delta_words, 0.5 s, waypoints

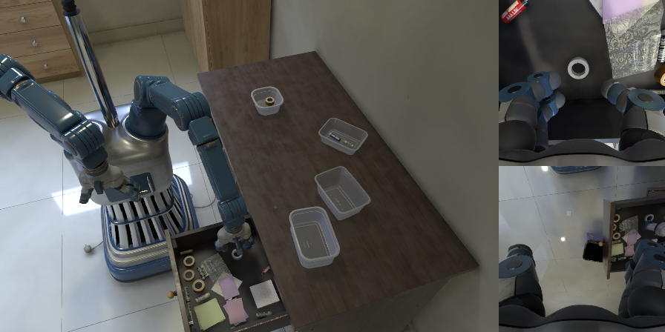R -387 852 622, 0 100 0, 99 0 14, 115, tips 0 -72 116, 15 70 117, -15 70 117. L -55 1162 639, 0 100 0, -95 0 -31, 45, tips 0 35 116, 15 -33 118, -15 -33 118. Camera 1825, 0 76 65, 100 1 0

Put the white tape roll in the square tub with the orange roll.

R right 0 L right 6 down 60 away 2 open 1t500500500i500500500m500500500
